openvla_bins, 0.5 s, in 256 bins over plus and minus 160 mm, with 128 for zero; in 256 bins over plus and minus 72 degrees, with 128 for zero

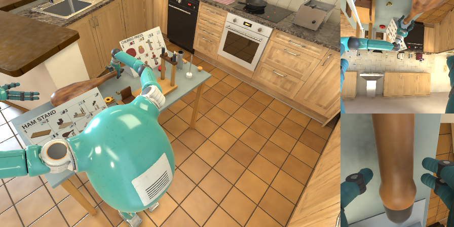R -448 -321 1530, -31 42 85, -65 -75 13, 63, tips 0 -41 145, 12 39 146, -12 39 146. L -687 -111 901, 43 -22 88, -85 -41 32, 126, tips 0 75 146, 12 -74 147, -12 -74 147. Base. Camera 1788, 5 -66 -75

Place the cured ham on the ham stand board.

128 128 128 128 128 128 94 128 135 128 128 121 128 128 121 128 128 128 128 128 128 128 255 128 128 128 128 128 128 128 128 128 128 128 128
